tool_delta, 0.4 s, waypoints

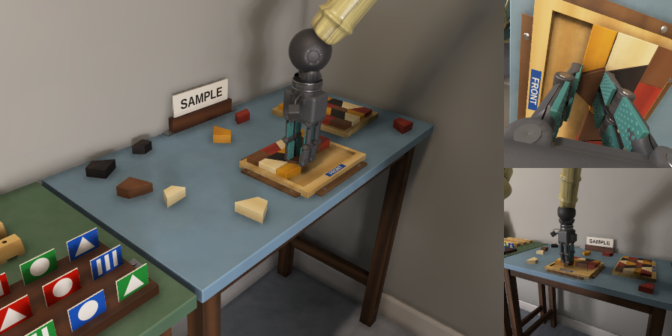R 127 483 951, 0 100 0, -76 0 65, 27. Camera 530, 2 48 88, 100 -4 0

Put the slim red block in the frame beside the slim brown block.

R501501500499500500515
